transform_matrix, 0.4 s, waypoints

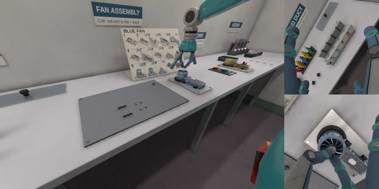R 453 -584 84, 0 0 -100, -99 17 0, 0, tips 0 -8 123, 87 0 116, 0 6 123, -87 0 116. L 270 371 369, 69 -36 -62, -46 -89 1, 126, tips 0 73 123, 73 0 123, 0 -73 123, -73 0 123. Base. Head -38 32. Camera 149 -57 250, 67 -53 -53, -62 -79 0
right matrix: -0.165 -0.986 -0.003 0.453 -0.986 0.165 -0.004 -0.584 0.005 0.002 -1.000 0.084; gripper: 0.000; thumb: 0.000 -0.008 0.123; index: 0.087 0.000 0.116; middle: 0.000 0.006 0.123; ring: -0.087 0.000 0.116
left matrix: 0.559 -0.457 0.692 0.270 -0.276 -0.889 -0.365 0.371 0.782 0.012 -0.623 0.369; gripper: 0.126; thumb: 0.000 0.073 0.123; index: 0.073 0.000 0.123; middle: 0.000 -0.073 0.123; ring: -0.073 0.000 0.123
base: 0.000 0.000 0.000
head: -0.665 0.550

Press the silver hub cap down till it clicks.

right matrix: -0.174 -0.970 0.168 0.432 -0.980 0.154 -0.126 -0.568 0.096 -0.186 -0.978 0.159; gripper: 0.049; thumb: 0.000 -0.032 0.123; index: 0.096 0.000 0.109; middle: 0.000 0.032 0.123; ring: -0.095 0.000 0.109
left matrix: 0.557 -0.457 0.693 0.268 -0.275 -0.889 -0.365 0.372 0.784 0.013 -0.621 0.369
